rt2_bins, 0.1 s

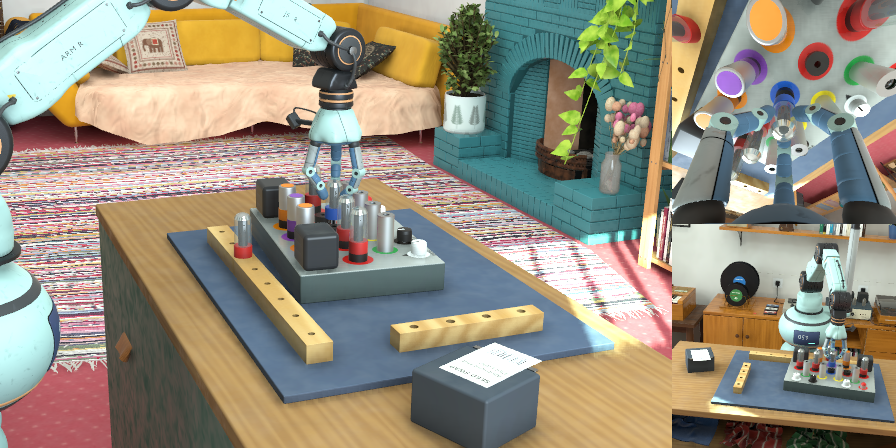R 604 114 142, -1 -2 -100, 100 8 -2, 23, tips 0 -20 146, 16 10 146, -17 10 146. Base. Camera -72 -1504 646, 37 88 -31, 92 -38 1

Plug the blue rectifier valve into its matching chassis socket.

0 128 128 126 128 128 128 241 128 128 128 128 128 128 128 128 128 128 128 128
